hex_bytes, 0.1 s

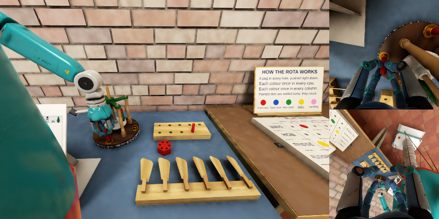R 368 -91 -150, -20 91 36, -96 -11 -26, 40, tips 0 -26 123, 27 0 123, 0 27 123, -27 0 123. L -248 303 370, 3 100 -1, -85 3 53, 8, tips 0 10 123, 12 0 123, 0 -11 123, -9 0 122. Base. Head 46 28. Camera 1165, 0 47 88, 100 0 0

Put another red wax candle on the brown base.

800800800800800800AF2800800800800800800800800800800800800800800800800800800FFF8008008008058008117FA7F980D7F980080D800800800800800
